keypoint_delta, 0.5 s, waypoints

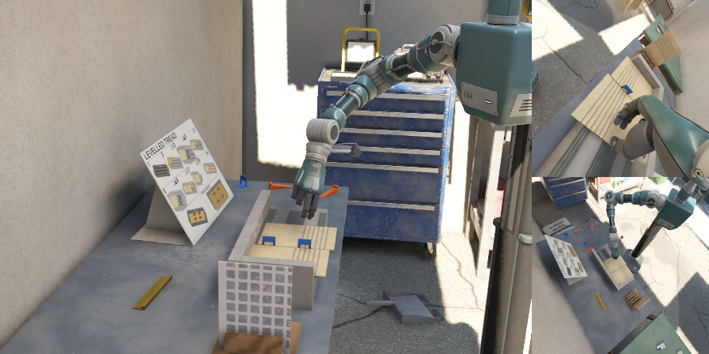R 124 681 1722, -19 97 15, -14 13 -98, 19, tips 15 30 124, 23 64 125, 6 64 125, -10 40 66, -22 39 60. Base. Camera 809, 0 32 95, 100 -1 0

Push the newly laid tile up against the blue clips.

R552512455444460544475484564t500500500m500500500r500500500l500500499 B500500500
